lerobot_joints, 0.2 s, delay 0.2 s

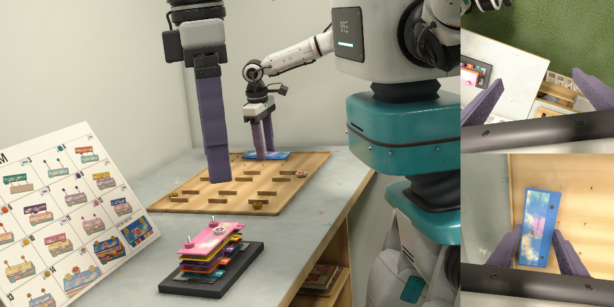R joints 108 106 -122 86 -100 76 -162, 241 -677 24, -5 -10 -99, 56 82 -11, 57. L joints -24 124 29 97 121 -87 22, 427 397 290, 0 0 -100, 0 100 0, 128. Torso joints 349. Base. Camera 447 1102 462, -5 -97 -23, -99 8 -11
{"right_j1.pos": 107.5, "right_j2.pos": 106.4, "right_j3.pos": -121.9, "right_j4.pos": 86.4, "right_j5.pos": -100.4, "right_j6.pos": 75.8, "right_j7.pos": -162.1, "right_grip.pos": 45, "left_j1.pos": -24.3, "left_j2.pos": 124.3, "left_j3.pos": 29.3, "left_j4.pos": 96.6, "left_j5.pos": 120.7, "left_j6.pos": -87.2, "left_j7.pos": 21.7, "left_grip.pos": 100, "t1.pos": 349.4, "forward.pos": 0.0, "left.pos": 0.0, "turn_left.pos": 0.0}

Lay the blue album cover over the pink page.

{"right_j1.pos": 109.5, "right_j2.pos": 108.0, "right_j3.pos": -117.4, "right_j4.pos": 99.5, "right_j5.pos": -102.4, "right_j6.pos": 84.9, "right_j7.pos": -144.5, "right_grip.pos": 41, "left_j1.pos": -24.4, "left_j2.pos": 124.3, "left_j3.pos": 29.3, "left_j4.pos": 96.6, "left_j5.pos": 120.7, "left_j6.pos": -87.1, "left_j7.pos": 21.7, "left_grip.pos": 100, "t1.pos": 350.0, "forward.pos": -0.2, "left.pos": 0.0, "turn_left.pos": 0.0}
